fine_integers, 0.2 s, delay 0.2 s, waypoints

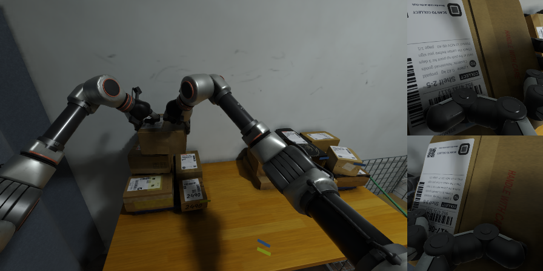R 787 28 366, 59 42 -69, 19 -90 -38, 42, tips 0 24 98, 23 84 142, 0 84 142, -23 84 142. L 790 67 364, 48 -54 -69, -39 -84 38, 42, tips 0 -24 98, 23 -84 142, 0 -84 142, -23 -84 142. Base. Camera 141 -11 636, 88 -14 -46, -15 -99 0
78720,2784,36605,-25469,-756,-9045,4184,0,2419,9773,2303,8355,14216,0,8372,14207,-2303,8392,14196,78971,6669,36425,24711,-3546,8204,4193,0,-2402,9818,2303,-8369,14209,0,-8365,14211,-2303,-8362,14212,0,0,0

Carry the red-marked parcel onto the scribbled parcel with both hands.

78512,3100,36812,-25240,-876,-8970,2607,0,2417,9831,2303,7360,14675,0,7360,14675,-2303,7360,14675,78769,5799,36668,24563,-3734,8186,2609,0,-2401,9829,2303,-7410,14652,0,-7410,14652,-2303,-7410,14652,-92,3438,3
